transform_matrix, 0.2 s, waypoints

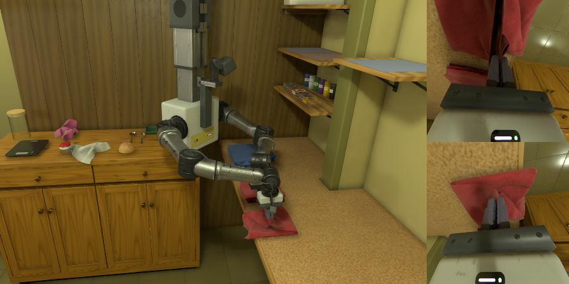R 659 -263 103, 4 4 -100, -70 -71 -6, 4. L 561 -167 103, 11 -3 -99, -73 -68 -6, 3. Base. Camera 1127 -1282 891, -55 74 -39, 79 61 2
right matrix: 0.710 -0.703 0.041 0.659 -0.705 -0.708 0.044 -0.263 -0.001 -0.060 -0.998 0.103; gripper: 0.004
left matrix: 0.675 -0.730 0.110 0.561 -0.732 -0.681 -0.026 -0.167 0.094 -0.063 -0.994 0.103; gripper: 0.003
base: 0.000 0.000 0.000

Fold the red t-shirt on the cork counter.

right matrix: 0.729 -0.684 0.041 0.673 -0.685 -0.727 0.045 -0.237 -0.001 -0.060 -0.998 0.104; gripper: 0.003
left matrix: 0.694 -0.711 0.111 0.573 -0.714 -0.700 -0.024 -0.145 0.094 -0.063 -0.994 0.103; gripper: 0.002
base: -0.006 -0.006 -0.024
